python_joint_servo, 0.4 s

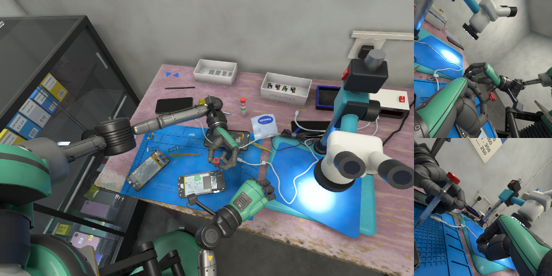R joints 28 13 -63 97 -42 -54 68, 514 85 49, 61 10 -79, 76 24 61, 0, tips 14 40 124, 21 49 125, 4 50 125, -12 51 122, -28 53 109. L joints 44 33 -38 47 126 -104 -24, 428 187 83, -80 -58 -14, -58 81 2, 0, tips 18 -37 106, 19 -53 107, 6 -46 62, -10 -43 56, -22 -42 51. Torso joints 246. Camera 362 -77 694, 13 52 -84, 88 -45 -15
right.servo_j([0.496, 0.233, -1.107, 1.696, -0.731, -0.936, 1.183])
right.gripper.move(0.000)
right.move_thumb(0.014, 0.040, 0.124)
right.move_index(0.021, 0.049, 0.125)
right.move_middle(0.004, 0.050, 0.125)
right.move_ring(-0.012, 0.051, 0.122)
right.move_little(-0.028, 0.053, 0.109)
left.servo_j([0.775, 0.577, -0.664, 0.819, 2.203, -1.807, -0.418])
left.gripper.move(0.000)
left.move_thumb(0.018, -0.037, 0.106)
left.move_index(0.019, -0.053, 0.107)
left.move_middle(0.006, -0.046, 0.062)
left.move_ring(-0.010, -0.043, 0.056)
left.move_little(-0.022, -0.042, 0.051)
torso.move(0.246)

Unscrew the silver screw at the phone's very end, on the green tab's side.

right.servo_j([0.497, 0.232, -1.107, 1.694, -0.730, -0.936, 1.182])
right.move_thumb(0.015, 0.042, 0.123)
right.move_index(0.022, 0.051, 0.125)
left.servo_j([0.778, 0.574, -0.668, 0.817, 2.191, -1.799, -0.425])
left.gripper.move(0.001)
left.move_thumb(0.021, -0.052, 0.097)
left.move_index(0.022, -0.039, 0.097)
left.move_middle(0.006, -0.045, 0.063)
left.move_ring(-0.011, -0.043, 0.056)
